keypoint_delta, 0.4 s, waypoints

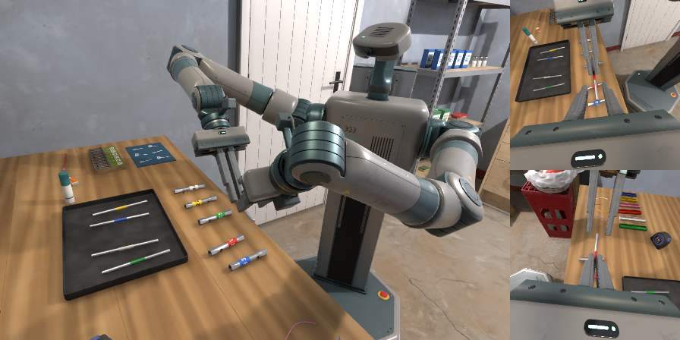R -25 362 612, 32 70 -64, -89 0 -45, 7. L 7 339 547, -32 71 63, 89 0 46, 35. Camera 509, 2 43 90, 100 -4 0

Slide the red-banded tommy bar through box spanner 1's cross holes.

R500500500494500496507500502 L490530523
